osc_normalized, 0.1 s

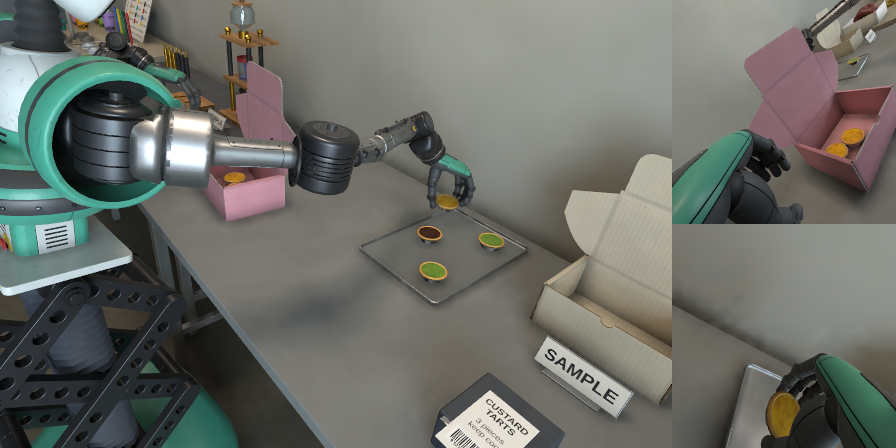R 734 -359 69, -1 -13 -99, 90 -43 5, 48, tips 15 11 125, 21 72 126, 4 76 125, -13 71 121, -27 71 109. L 430 304 170, 12 -28 -95, -67 68 -29, 40, tips 14 -19 124, 21 -74 125, 4 -74 125, -13 -75 121, -28 -76 109. Base. Camera -153 -807 594, 62 56 -54, 70 -72 5

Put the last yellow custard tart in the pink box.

[-0.102, 0.079, 0.029, 0.008, 0.002, 0.024, 0.33, 0.000, 0.000, 0.000, 0.000, 0.000, 0.000, 0.000, 0.000, 0.000, 0.000, 0.000, 0.000, 0.000, 0.000, 0.000, 0.000, 0.000, 0.000, 0.000, 0.000, 0.000, 0.17, 0.000, 0.000, 0.000, 0.000, 0.000, 0.000, 0.000, 0.000, 0.000, 0.000, 0.000, 0.000, 0.000, 0.000, 0.000, 0.000, 0.000, 0.000]
